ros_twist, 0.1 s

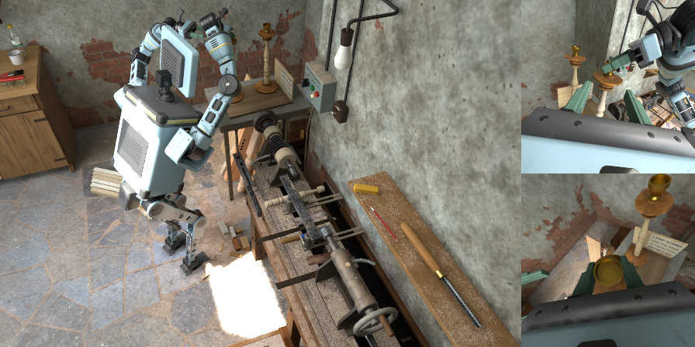R 531 43 1435, 71 28 -65, 37 -93 1, 43. L 465 157 1425, 49 -87 -3, -87 -49 -2, 60. Base. Camera -635 -1521 2450, 46 52 -72, 75 -67 -1

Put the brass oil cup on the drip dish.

right_twist: {linear: {x: 0.002, y: 0.000, z: -0.004}, angular: {x: 0.00, y: 0.00, z: 0.00}}
right_gripper: {position: 0.033}
left_twist: {linear: {x: 0.000, y: 0.000, z: 0.000}, angular: {x: 0.00, y: 0.00, z: 0.00}}
left_gripper: {position: 0.060}
cmd_vel: {linear: {x: 0.000, y: 0.000}, angular: {z: 0.00}}
